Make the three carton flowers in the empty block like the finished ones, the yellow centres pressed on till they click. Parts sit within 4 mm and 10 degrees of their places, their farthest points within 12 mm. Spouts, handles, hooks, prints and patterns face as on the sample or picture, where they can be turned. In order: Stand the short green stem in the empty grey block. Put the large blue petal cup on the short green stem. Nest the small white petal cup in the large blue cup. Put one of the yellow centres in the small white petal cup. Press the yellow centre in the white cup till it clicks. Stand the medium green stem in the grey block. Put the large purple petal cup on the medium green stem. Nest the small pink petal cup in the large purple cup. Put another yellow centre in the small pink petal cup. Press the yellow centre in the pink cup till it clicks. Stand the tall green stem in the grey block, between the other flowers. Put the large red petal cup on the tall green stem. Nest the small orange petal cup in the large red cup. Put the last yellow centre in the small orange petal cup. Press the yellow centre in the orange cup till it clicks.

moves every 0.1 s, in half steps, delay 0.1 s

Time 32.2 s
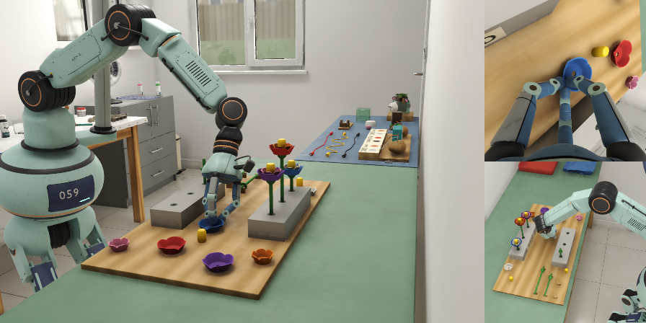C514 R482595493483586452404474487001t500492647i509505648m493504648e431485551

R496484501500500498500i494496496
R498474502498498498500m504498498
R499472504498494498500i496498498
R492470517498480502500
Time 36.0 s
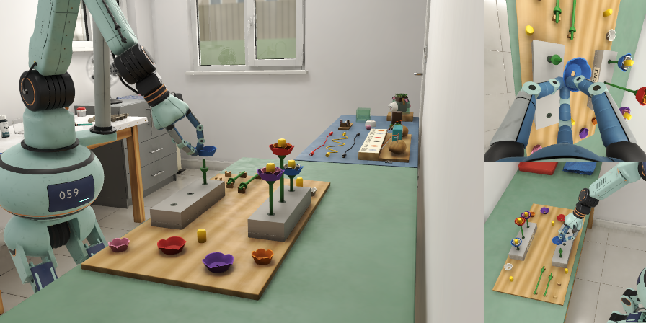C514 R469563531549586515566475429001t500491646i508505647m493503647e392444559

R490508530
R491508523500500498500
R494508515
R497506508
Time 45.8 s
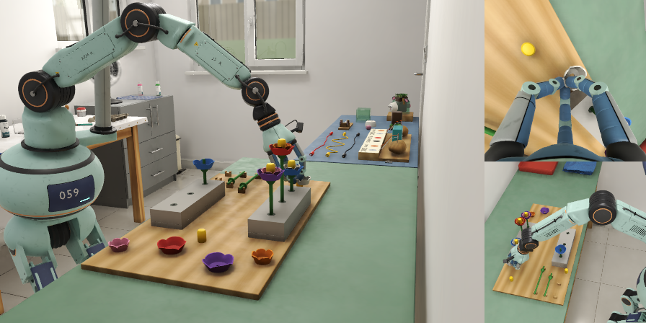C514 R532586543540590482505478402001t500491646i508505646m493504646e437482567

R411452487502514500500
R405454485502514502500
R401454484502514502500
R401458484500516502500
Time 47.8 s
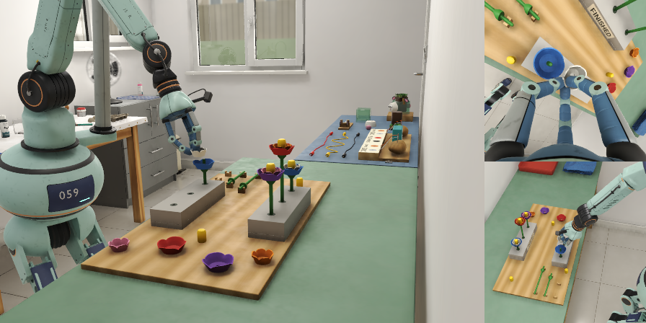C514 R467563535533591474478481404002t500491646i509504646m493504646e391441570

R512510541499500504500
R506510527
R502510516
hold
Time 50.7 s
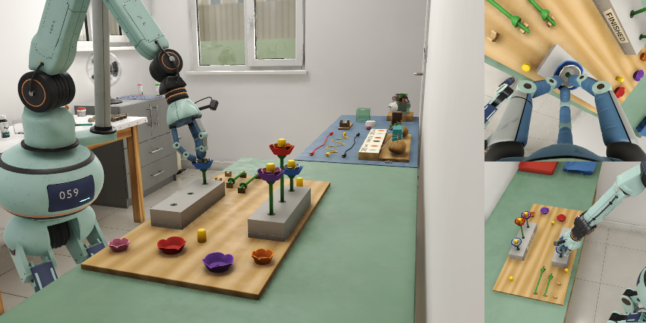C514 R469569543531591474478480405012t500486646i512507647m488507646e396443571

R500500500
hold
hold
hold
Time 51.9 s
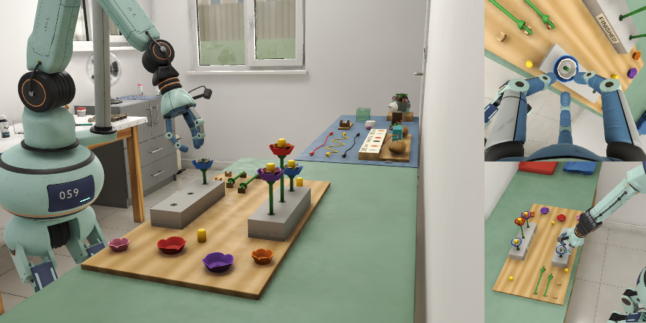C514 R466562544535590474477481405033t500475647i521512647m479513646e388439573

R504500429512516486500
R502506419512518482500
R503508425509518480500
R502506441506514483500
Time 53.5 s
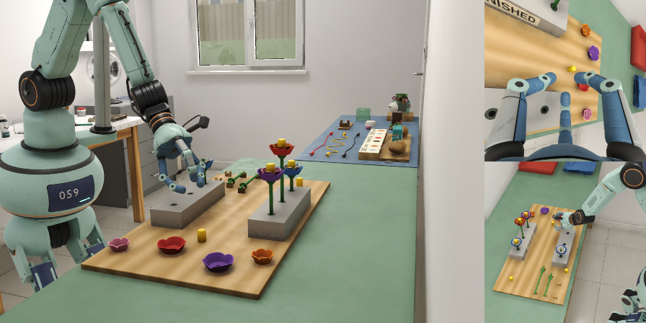C514 R470574492540569440436474427034t500475647i522512647m479513646e405454554

R513536448483516510500
R512532458491512507500
R512524470494506503500
R508512483
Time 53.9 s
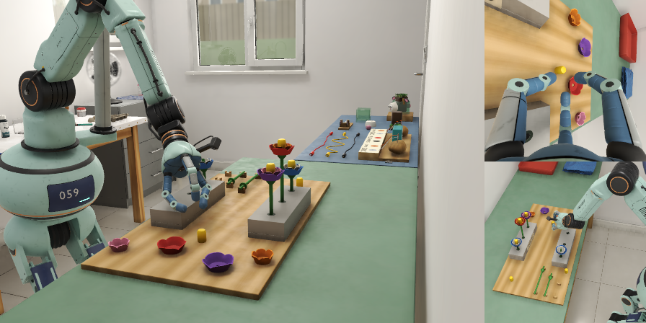C514 R472581481528565430432462437034t500475647i522512647m479513646e414464549

hold
R500500500
hold
hold
R506512487
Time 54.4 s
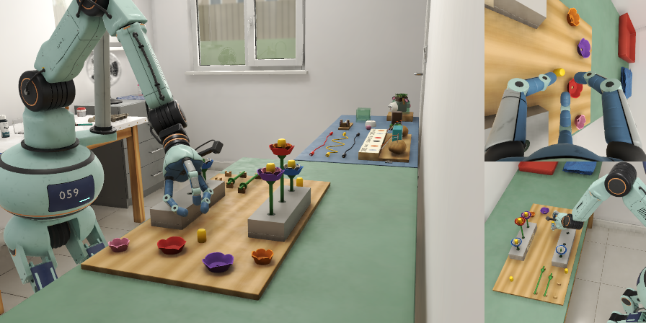C514 R472582480528565429431462438034t500475647i522512647m479513646e416467548

R510524474
R514530470
R514526472
R509520478
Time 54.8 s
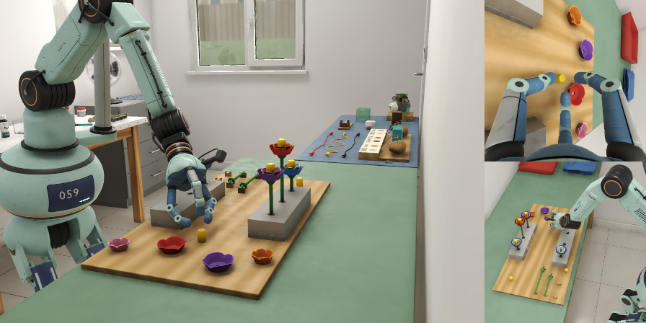C514 R474587475528565429432462438034t500475647i522512647m479513646e418471545

R506516483500502500500
R506514485
R504512487
R503506493
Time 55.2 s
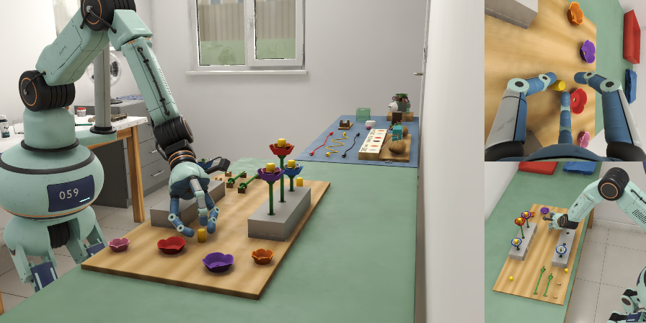C514 R476591471527565429431462439034t500475647i522512647m479513646e420476542

hold
hold
R500500500
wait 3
Rt500506500i496498500m504497500
hold
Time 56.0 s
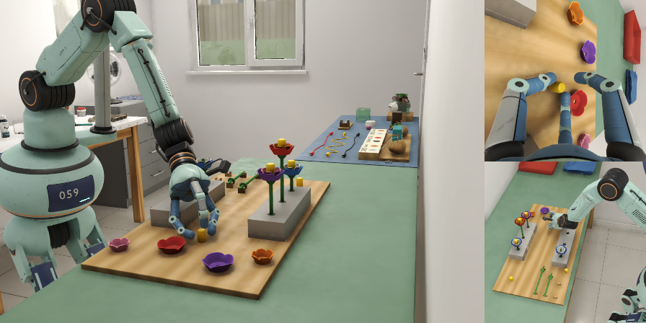C514 R476591470527565429431462439034t500475647i522512647m479513646e420476541

Rt500506500i496498500
Rt500505500i496497500m504497500
Ri496497500m504498500
Rt500503498i496498498m504498498
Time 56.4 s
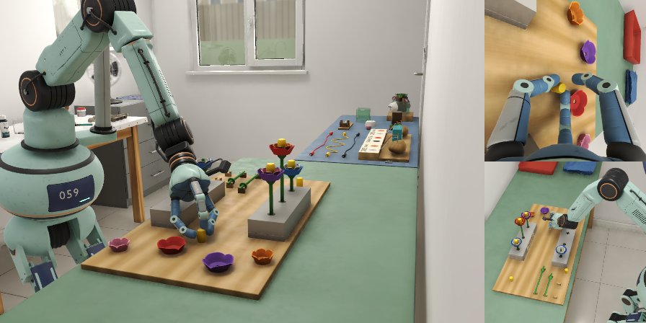C514 R476591470527565429431462439023t500482647i517510647m482510647e420476541

Rt500506497i494497497m507496496
Rt500505497i496498497m505495496
Rt500506498i496498498m505494497
hold
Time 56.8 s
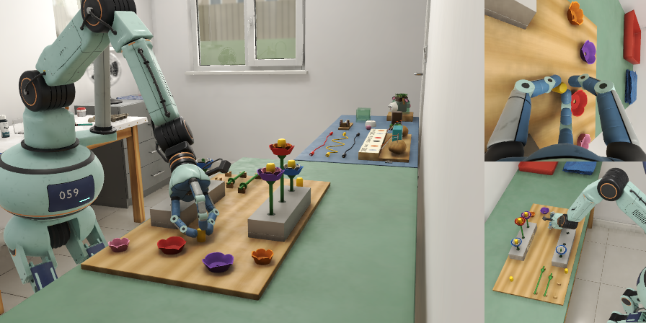C514 R476591470527565429431462439016t500484646i512507644m486511646e420476541

hold
Rm504493498
hold
hold
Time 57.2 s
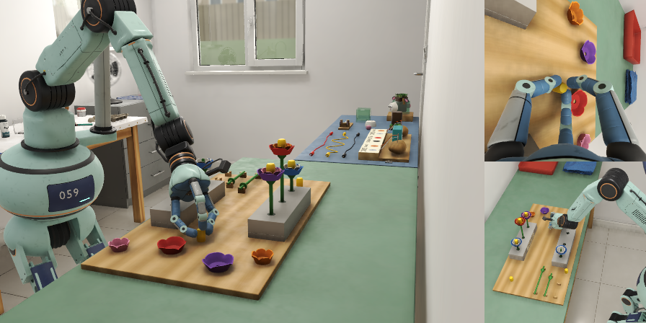C514 R476591470527565429431462439014t500484646i510506643m485511646e420476541

R500490500
R500480500
R500476502
R501476504
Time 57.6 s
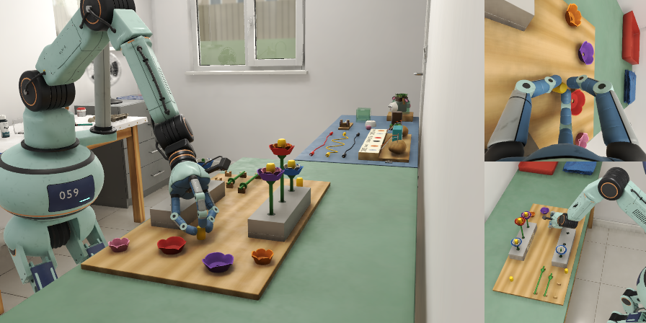C514 R476589470528565429431462438014t500484646i510506643m485510646e419475542

R502476514500498500500
R502478528500496500500
R503476552502494500500
R509470574502490500500
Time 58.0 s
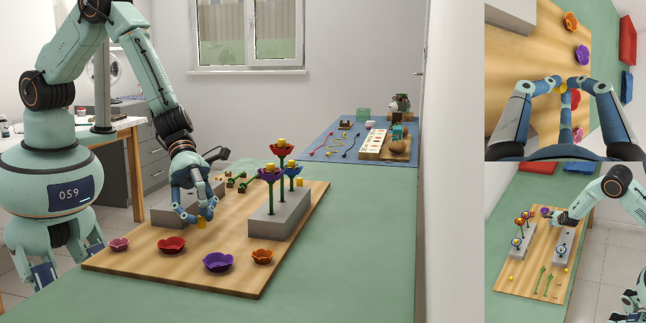C514 R476584474529565429432462437014t500484646i510506643m485510646e418471545

R511466589502486500500m505492497
R510466598504484499500
R510464598506484499500
R512462597504482499500
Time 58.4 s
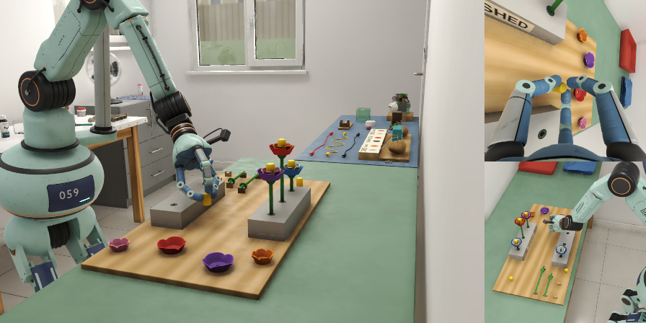C514 R479577492536566434438463431014t500484646i510506643m485510646e415461554

R512462597504482499500
R510464598506482499500
R510462598506482499500
R510464594504484499500
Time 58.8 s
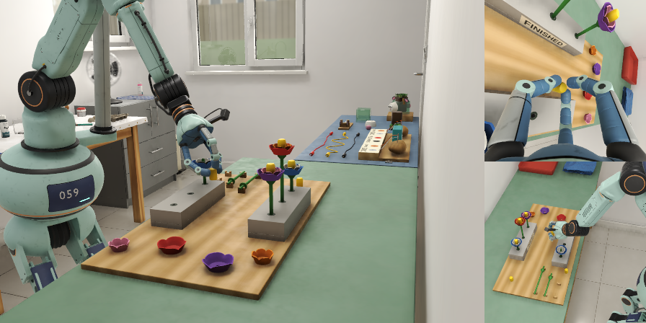C514 R481569514544567441448466422014t500484647i510506643m485510646e409452564

R510468583502488500500
R509472574502492500500
R508478555502496500500
R505486538
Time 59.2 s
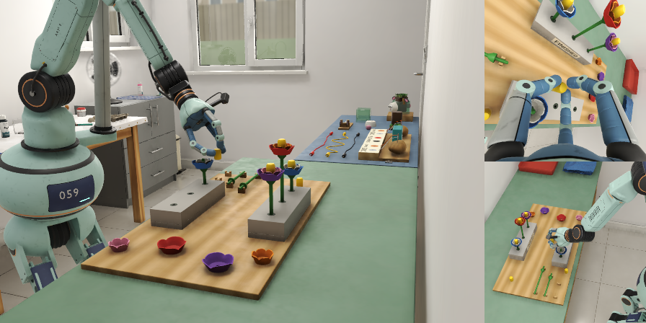C514 R483561532550568446455468417014t500484647i510506643m485510646e403446572

R503494518
R501498506m504492497
hold
hold
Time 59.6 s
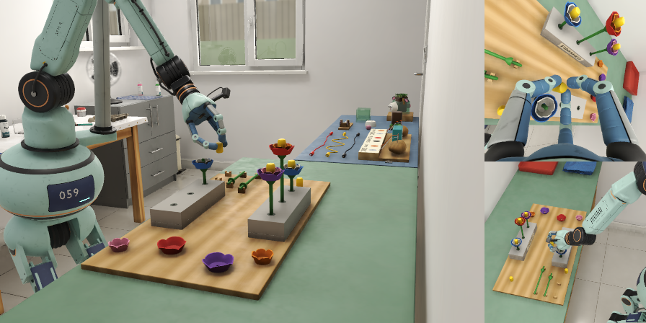C514 R484559538550568447455468416014t500484647i510506643m485510646e402445574

hold
R482502505498498500500
R463506509
R457506510496500499500
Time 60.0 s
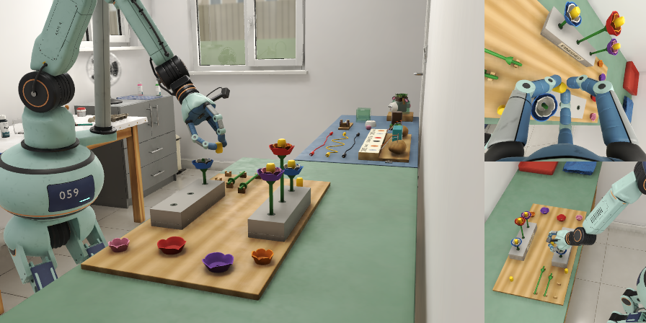C514 R483560538550568447456468416014t500484647i510506643m485510646e401445574

R461508510494502501500
R471508508
R482508505
R490506501500500500500
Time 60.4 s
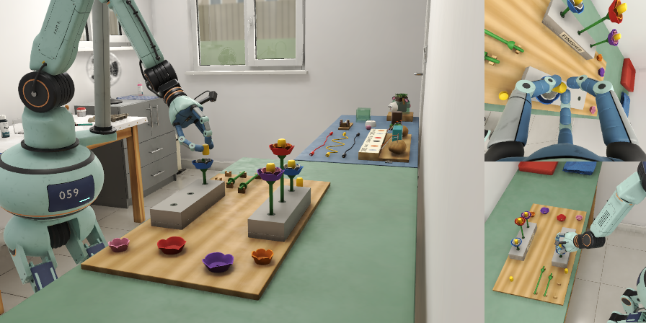C514 R474561540550567445456465417014t500484647i510506643m485510646e399444575

hold
hold
hold
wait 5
R500502500498500498500
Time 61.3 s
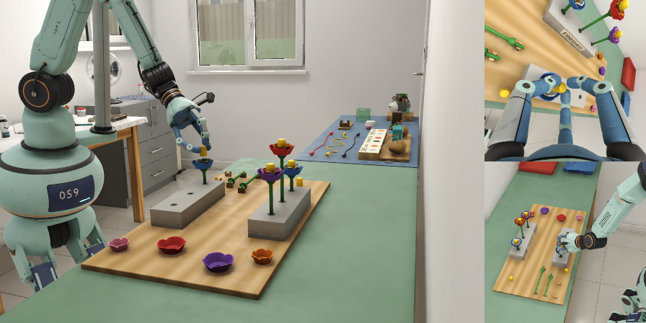C514 R473562540550567445456465417014t500484647i510506643m485510646e399444575

hold
R498504500498500500500
R498508500
R500512500
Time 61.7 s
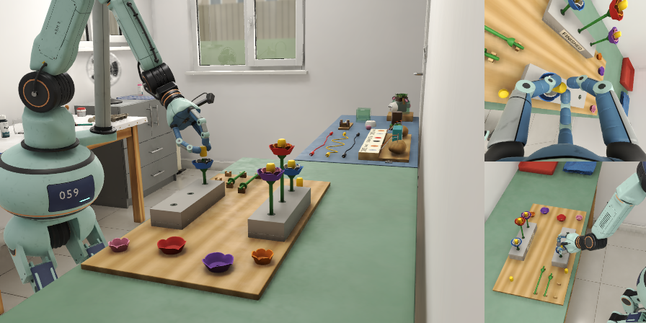C514 R473562540551566444456464418014t500484647i510506643m485510646e400444575

R502514500
R502514498
R503512495
R503512495
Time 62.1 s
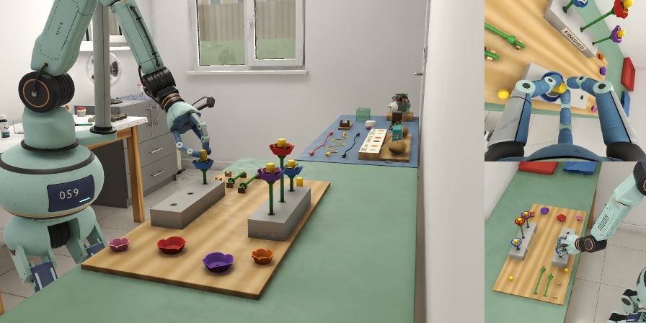C514 R473565540550566444456464418014t500484647i510506643m485510646e402446575

R502512498
R500508500
hold
hold
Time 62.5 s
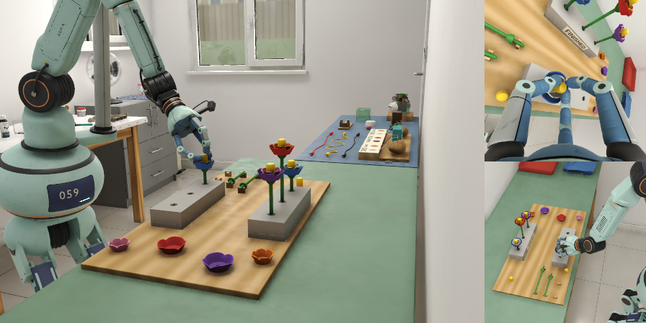C514 R474567540550566444456464418014t500484647i510506643m485510646e405447574

hold
hold
R500496500500502498500t500503499m502496498
R498490498503504495500t500501500m501500500
R496486499510512488500t500498500i502501500m498501500
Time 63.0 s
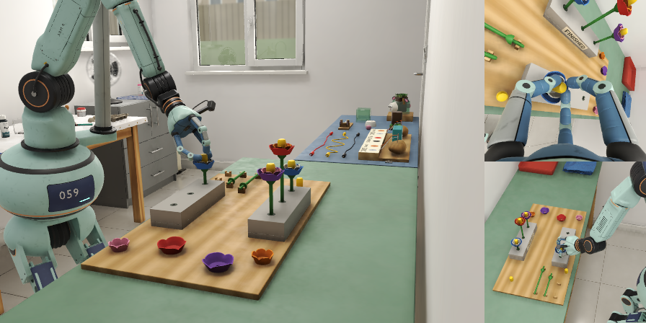C514 R474567540551565443454465418015t500484647i510506643m484510647e405447574

R492484497516520482500t500496500i504502500m496502500
R489486495519524479500t500490499i508505501m492503499
R487488494519526479500i509505503m493503500
R485494492517524479500t500495500i508505503m497501500
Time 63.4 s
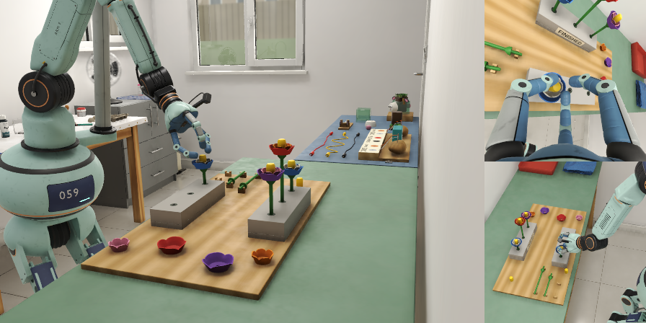C514 R472564539551565444439481423027t500477647i515509644m479512646e401445574

R484500490516520482500i506503502
R484506488512516486500
R486506488509512491500
R491504493505506495500
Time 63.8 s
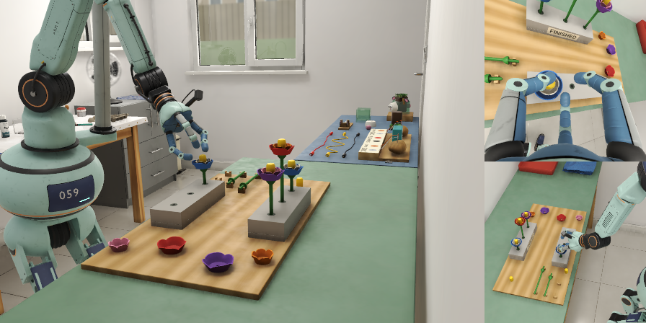C514 R468564537551565443427498432035t500474647i522512646m478513646e399444574

R498502498502502498500
hold
hold
hold
R496506503
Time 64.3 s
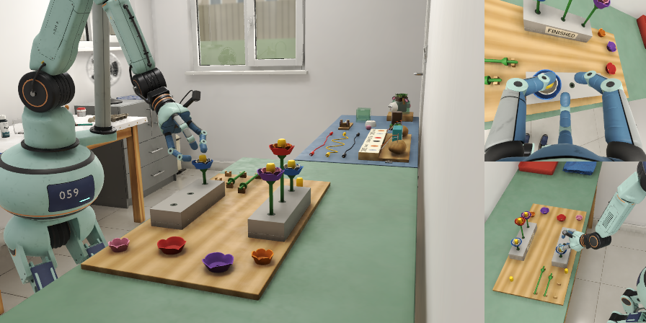C514 R468564536551565443426500433035t500474647i522513646m478513646e399444573

R495512505
R496512503
R498508500
R500510498
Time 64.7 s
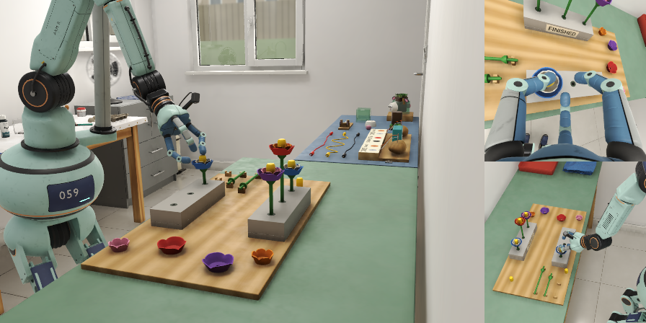C514 R467566537551565443426500433035t500474647i522513646m478513646e400445573

R503512495
R503512495
R503514493t500498501
R501516494t500496501
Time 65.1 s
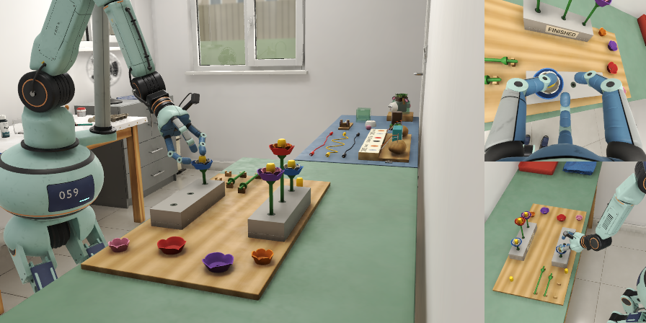C514 R467566536552564443426501433034t500476646i522513646m478513646e401445573

R497516496t500496502
Rt500495502
hold
R498516498
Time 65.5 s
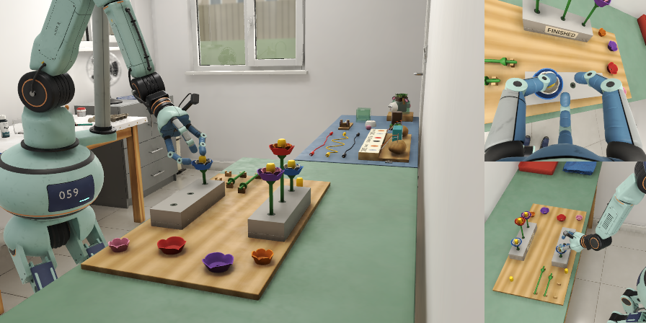C514 R467566536552564444426502433034t500476645i522513646m478513646e401445572

Rt500495502
R500516498t500495503
hold
R500514498
R500512500
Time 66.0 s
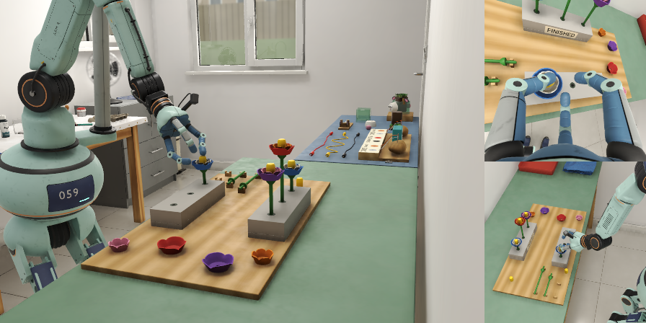C514 R467566535553564444426502433035t500474646i522513646m478513646e401445572

R500508500
R500506500t500496502
R500504498
R500502498t500498501
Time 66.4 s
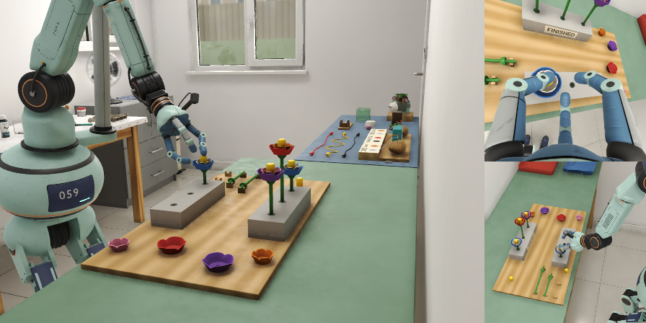C514 R467566535552564444426501433037t500472648i522513646m478513646e400445572

R500502500
R500500500t500501500
hold
R502496500
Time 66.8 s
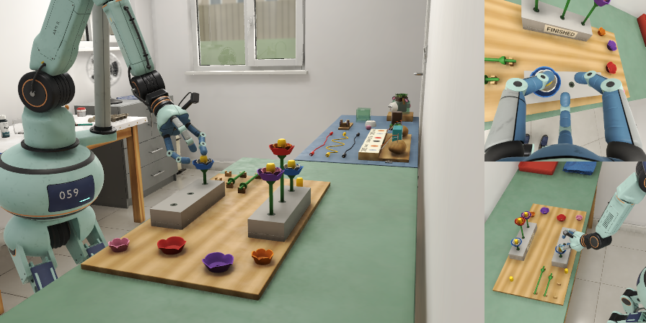C514 R467565535551565444426500433037t500472648i522513646m478513646e400445573

R502494500t500501499
R500494500t500502499
hold
Rt500501499
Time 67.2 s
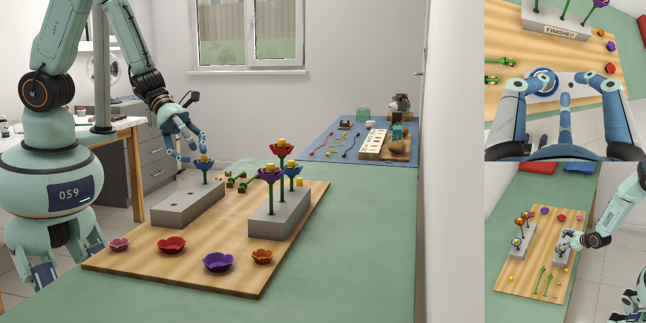C514 R467564535551565443426500433036t500473647i522513646m478513646e399444573

hold
hold
hold
hold
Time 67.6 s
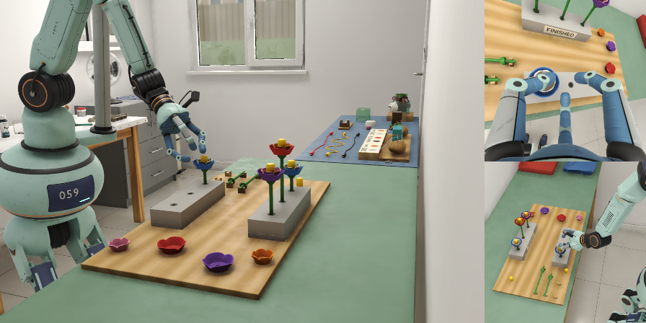C514 R467564535551565443426500433035t500474646i522513646m478513646e399444573

hold
hold
R500492500500500498500
R501482504498498498500
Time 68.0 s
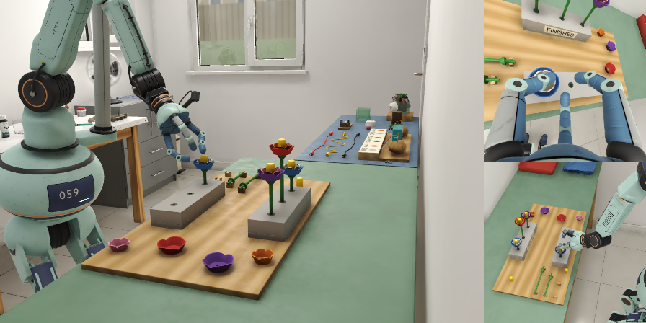C514 R467564535551565443426500433035t500474646i522513646m478513646e399444573

R508478511498492500500
R515476520499484504500
R520476527496472513500
R522476529495460519500
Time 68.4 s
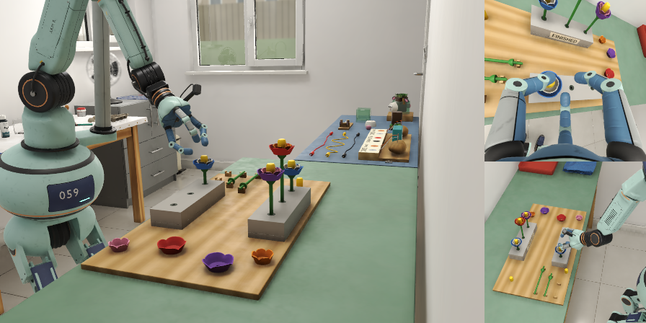C514 R469559538555565447432497427035t500474646i522513646m478513646e395442574

R520480527495456521500
R520484525493454521500
R520490525493454521500
R520496523493454521500
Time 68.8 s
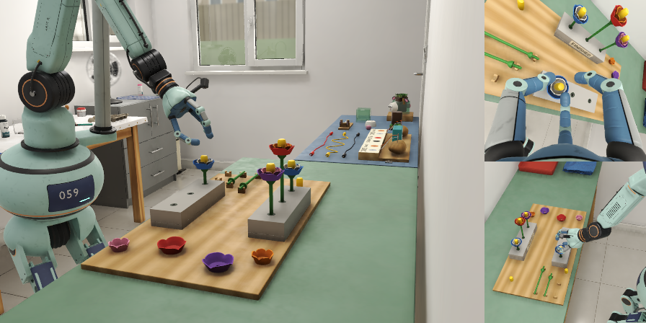C514 R474556545559572463461484409035t500474646i522512646m478513646e388439575

R519498521493454519500
R520502523493452519500
R520506523494452517500
R519510521494452515500
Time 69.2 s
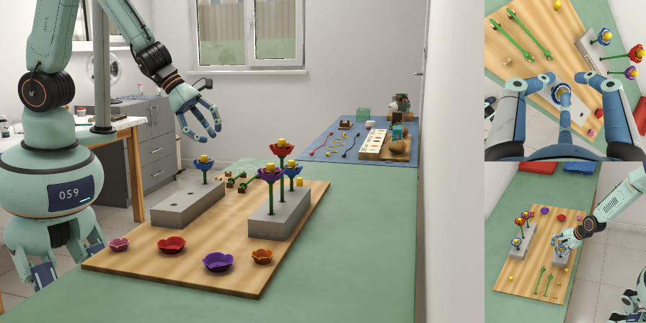C514 R478556551558579479498476403035t500474646i522512646m478513646e387439574

R517512518494452515500
R517514520496452513500
R517516520497452510500
R517518518497450508500
